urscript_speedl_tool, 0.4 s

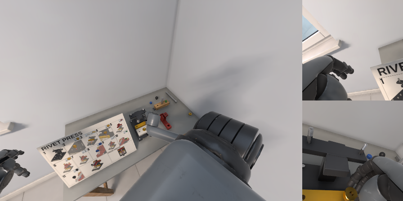R -38 702 437, -18 98 0, -1 -1 100, 25, tips 16 27 123, 26 69 125, 6 68 124, -13 40 63. L -545 490 96, 1 100 1, 82 0 -58, 96, tips 17 13 122, 29 -106 123, 6 -107 125, -18 -107 121. Base. Head -44 47. Camera 1547, 0 73 69, 100 0 0

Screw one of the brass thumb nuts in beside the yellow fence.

speedl(in_tool([0.002, -0.001, 0.000, 0.00, 0.01, -0.01]), a=5) # right
rq_move(247) # right
set_thumb([0.008, 0.078, -0.030]) # right
set_index([-0.003, -0.034, -0.011]) # right
set_middle([0.000, -0.039, -0.015]) # right
set_ring([0.000, 0.000, -0.011]) # right
speedl(in_tool([0.000, 0.000, 0.000, 0.00, 0.00, 0.00]), a=5) # left
rq_move(0) # left
set_thumb([0.000, 0.000, 0.000]) # left
set_index([0.000, 0.000, 0.000]) # left
set_middle([0.000, 0.000, 0.000]) # left
set_ring([0.000, 0.000, 0.000]) # left
set_base([0.000, 0.000, 0.000])
set_head([0.00, 0.00])
